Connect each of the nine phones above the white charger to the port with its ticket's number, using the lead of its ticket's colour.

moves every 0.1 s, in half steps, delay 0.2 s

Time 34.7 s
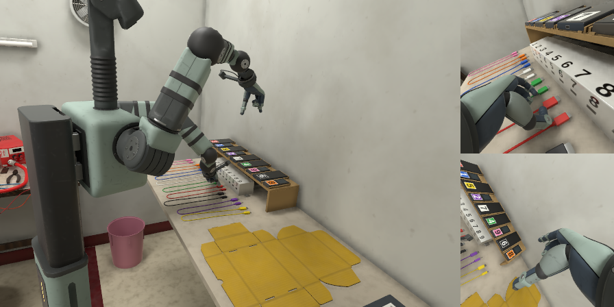C520 R527558525500600500575500567060t513489603i513589604m505537562r491533555e486505441 L499659578545586523546500411016t514481590i514441592m505463562r492466556e450568538

L504506502
L504506500
L502508501
L498510499
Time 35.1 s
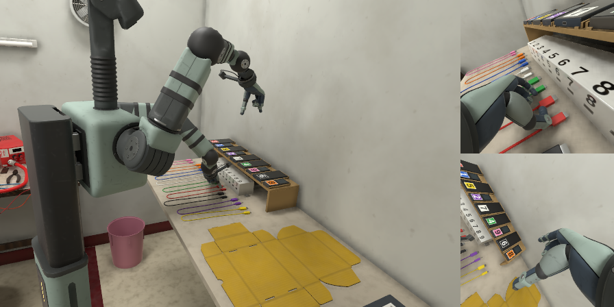C520 R527558525500600500575500567060t513489603i513589604m505537562r491533555e486505441 L500662578545586523546500411016t514481590i514441592m505463562r492466556e450571537

L498510499
L498510499
L496508498
L496506498
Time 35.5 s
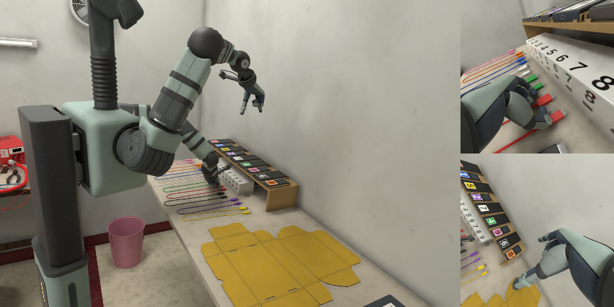C520 R527558525500600500575500567060t513489603i513589604m505537562r491533555e486505441 L501664578545586523546500411016t514481590i514441592m505463562r492466556e451573536

L498504499
L500506500
L500498500t499501501
hold
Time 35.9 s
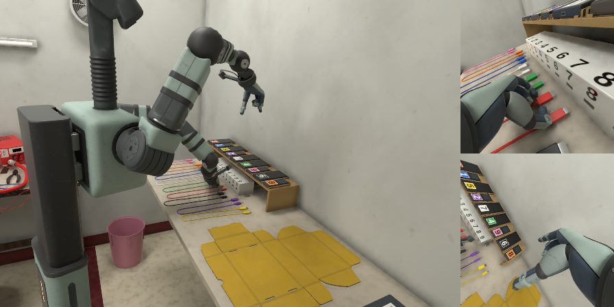C520 R527558525500600501575500567060t513489603i513589604m505537562r491533555e486505441 L500665578545586523546500411016t514481590i514441592m505463562r492466556e451574536

hold
hold
hold
hold
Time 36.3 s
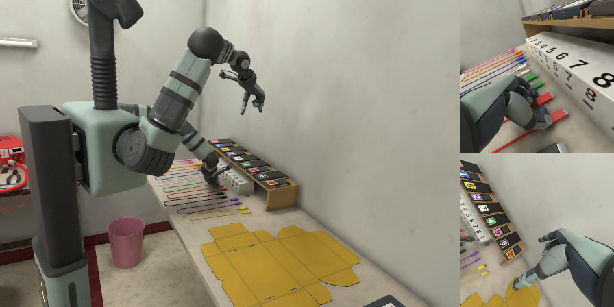C520 R527558525500600500575500567060t513489603i513589604m505537562r491533555e487505441 L501665578545586523546500411017t514481591i514441592m505463562r492466556e451574536

hold
L499500497501500503500t500498500i500502500
Lt501495500i501505500
L498502495
Li501505500
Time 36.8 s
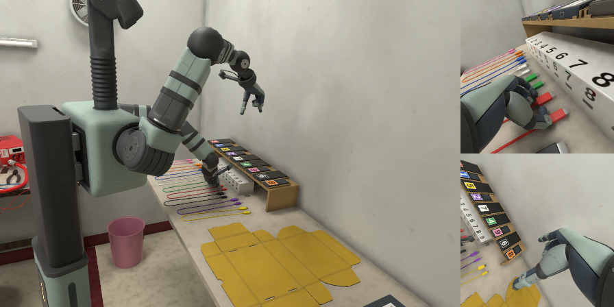C520 R527558525500600500575500567060t513489603i513589604m505537562r491533555e486505441 L501665578544587523546500411015t514480591i514441592m505463562r492466556e451574536

L498502499t500497500i500505500
Li500505500
Lt500497500i500505500
Lt500497500i501505500
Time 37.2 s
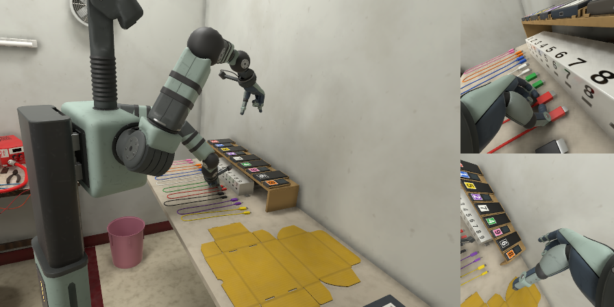C520 R527558525500600501575500567060t513489603i513589604m505537562r491533555e486505441 L501665578544587523546500411008t515476591i515448592m505463562r492466556e451574536

L498502499t500499499i501502499
Lt500493497i501507496m500500498r500500498
Lt501488494i502512493m500500497
Lt501486494i502513493r500500497
